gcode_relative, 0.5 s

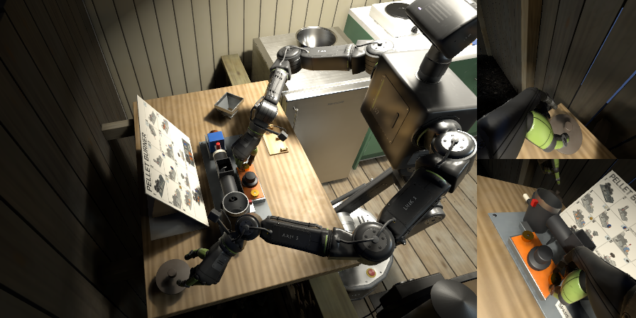R 527 -47 51, -2 0 -100, 84 54 -2, 10, tips 11 29 124, 16 64 125, 7 44 66, -10 40 59, -21 40 53. L 756 327 110, 72 -27 -65, -33 -94 2, 35, tips 15 -12 124, 15 -81 125, 6 -44 74, -10 -40 66, -21 -39 60. Base. Camera 651 668 970, -8 -63 -77, -99 14 0

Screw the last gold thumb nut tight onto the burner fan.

T1 G91 G1 X1.7 Y-1.1 Z0.0 A0.2 B0.2 C-7.0 S0.0
T1 M100 (thumb) 3.2 0.2 -0.6
T1 M100 (index) 1.0 -1.0 0.6
T1 M100 (middle) 0.0 1.0 -2.1
T1 M100 (little) -0.2 0.3 -1.0
T2 G91 G1 X-0.2 Y0.5 Z0.0 A0.0 B0.0 C0.0 S34.9
